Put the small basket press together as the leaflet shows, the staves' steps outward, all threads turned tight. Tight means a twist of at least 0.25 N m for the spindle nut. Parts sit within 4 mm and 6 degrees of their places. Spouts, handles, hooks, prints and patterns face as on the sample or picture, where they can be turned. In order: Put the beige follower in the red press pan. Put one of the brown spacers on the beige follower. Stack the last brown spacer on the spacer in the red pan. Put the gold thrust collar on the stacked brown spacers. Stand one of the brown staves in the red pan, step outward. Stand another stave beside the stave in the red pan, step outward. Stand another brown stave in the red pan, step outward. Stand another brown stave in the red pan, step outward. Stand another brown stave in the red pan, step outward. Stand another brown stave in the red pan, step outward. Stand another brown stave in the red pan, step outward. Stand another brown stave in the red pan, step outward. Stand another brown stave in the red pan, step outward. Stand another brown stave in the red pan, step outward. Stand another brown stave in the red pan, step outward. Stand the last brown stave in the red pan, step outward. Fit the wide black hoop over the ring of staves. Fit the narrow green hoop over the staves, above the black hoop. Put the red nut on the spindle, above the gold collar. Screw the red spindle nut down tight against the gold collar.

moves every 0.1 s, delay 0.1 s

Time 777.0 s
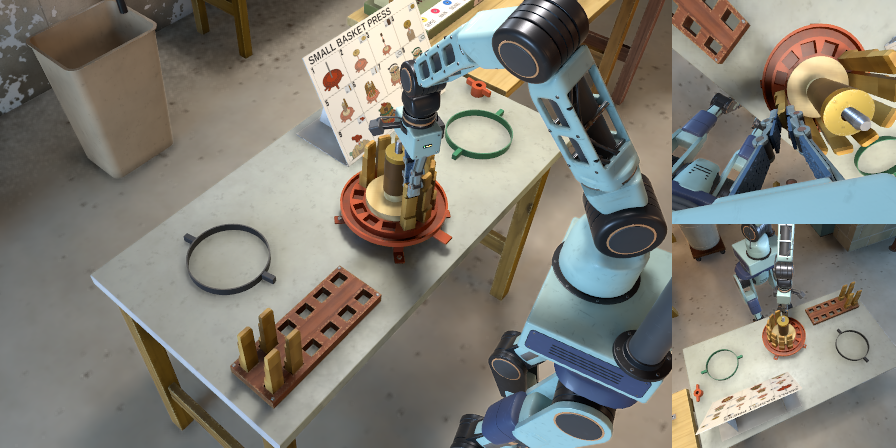C549 R538743488500600501467499594011e565614428

hold
R500500500
hold
R500499500
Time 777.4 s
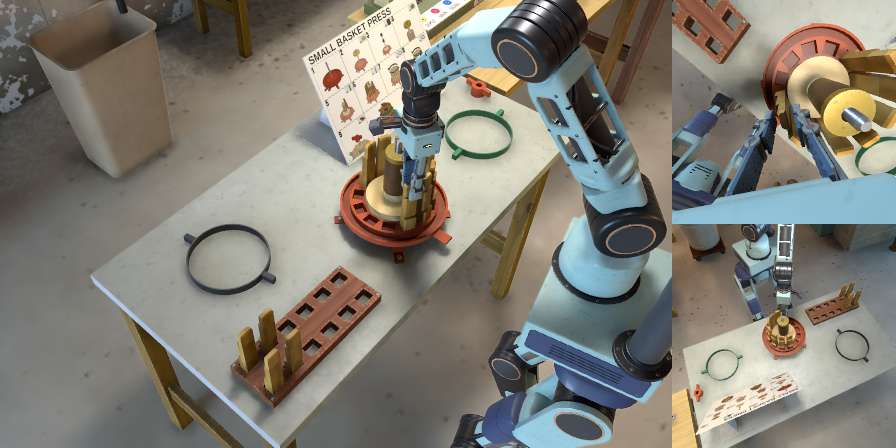C549 R538743488500600500467500594030e565614429

R500496500
R500491500
R500484500
R499479499501501500500e510493490
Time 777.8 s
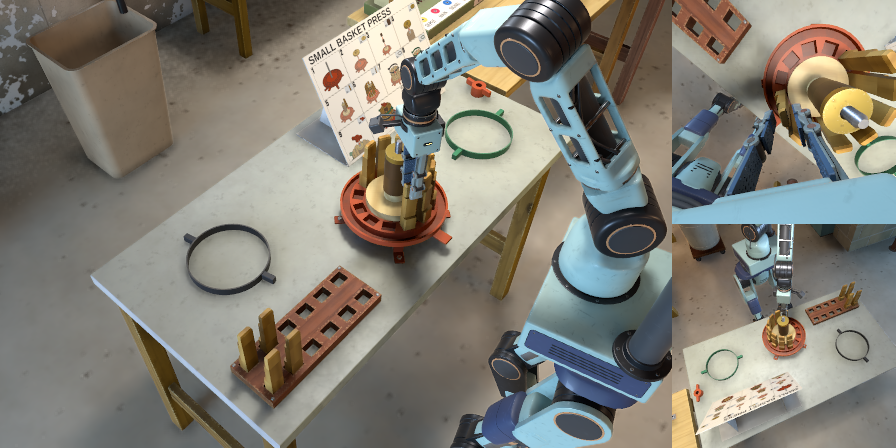C549 R538740488500600500467500594030e567613428

R493480493500506500500
R486484486500513500500
R480490481500522499500
R476495476500530499500
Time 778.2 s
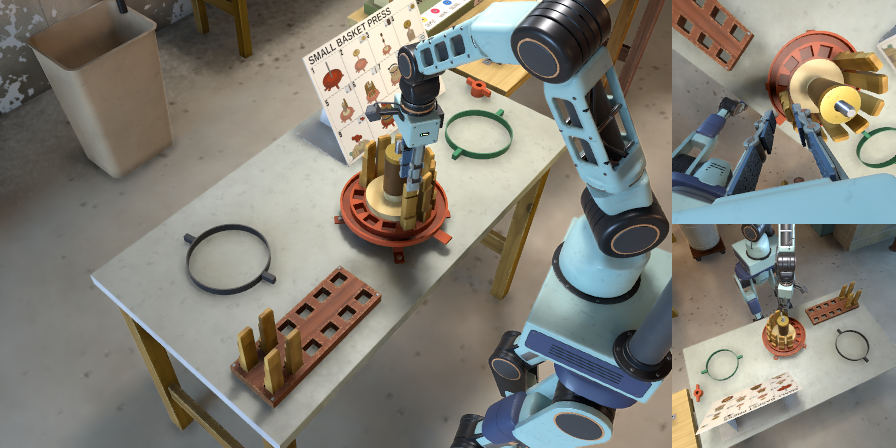C549 R534732484500600500481499598030e569611421

R471499472500534499500e485510473
R468502469500535500500e483513471
R465505466500535500500e482515470
R463506464500536500500e482517469
